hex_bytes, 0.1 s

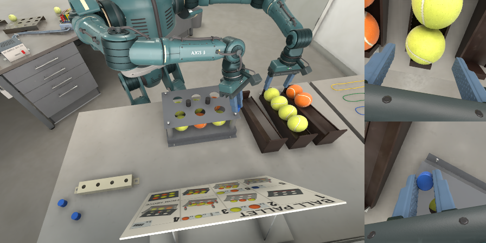R 173 467 428, 23 95 -20, -68 0 -74, 21. L 387 524 595, -1 100 0, -99 -1 -13, 79. Base. Camera 626, -4 79 62, 100 6 0

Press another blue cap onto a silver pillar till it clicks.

800800800800800800FF880080080080080080046F800800800
